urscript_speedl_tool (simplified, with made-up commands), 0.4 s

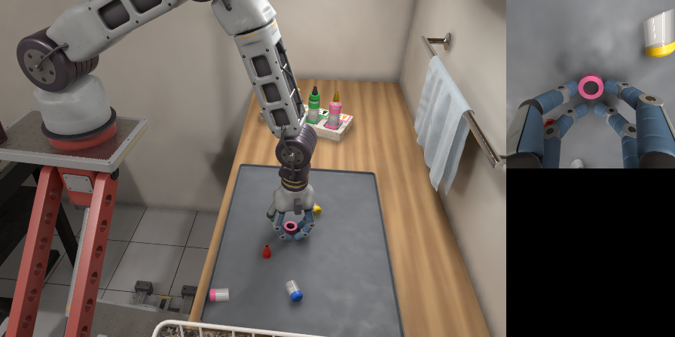R 84 720 698, 0 100 0, 99 0 12, 32, tips 18 -23 147, 18 25 146, -18 10 146, -18 -11 146. Base. Camera 739, -1 60 80, 100 1 0

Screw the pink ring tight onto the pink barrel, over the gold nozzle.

speedl(in_tool([0.000, 0.000, 0.000, 0.00, 0.00, 0.00]), a=5)
rq_move(200)
set_thumb([0.000, 0.008, -0.002])
set_index([0.000, -0.011, -0.002])
set_middle([0.000, -0.010, -0.002])
set_ring([0.000, 0.010, -0.002])
set_base([0.000, 0.000, 0.000])
